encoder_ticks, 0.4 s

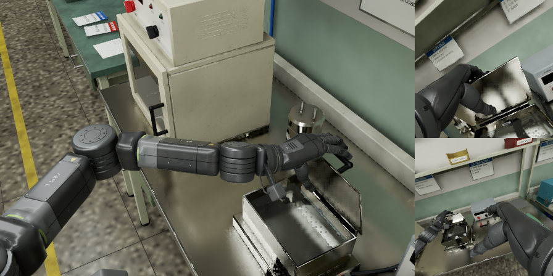R joints 129 43 -59 131 -93 100 -43, 318 -73 499, 42 64 -64, 87 -49 8, 96, tips 15 -12 123, 21 106 124, 4 106 125, -13 107 122, -28 104 102. L joints 86 48 -81 91 25 -41 70, 686 216 263, 61 -14 -78, -79 1 -62, 87, tips 15 4 124, 21 -100 125, 4 -97 125, -12 -98 122, -27 -97 106. Torso joints 314. Camera 205 -239 907, 31 69 -65, 90 -44 -5
3515,2532,1375,3543,989,3183,1554,96,15,-12,123,21,106,124,4,106,125,-13,107,122,-28,104,102,3028,2589,1126,3089,2337,1577,2849,87,15,4,124,21,-100,125,4,-97,125,-12,-98,122,-27,-97,106,314

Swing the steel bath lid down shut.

3515,2531,1375,3542,989,3183,1553,96,15,-12,123,21,106,124,4,106,125,-13,107,122,-28,104,102,2950,2683,1157,3282,2213,1506,2948,86,15,4,124,21,-95,126,4,-97,125,-12,-98,122,-28,-99,106,313
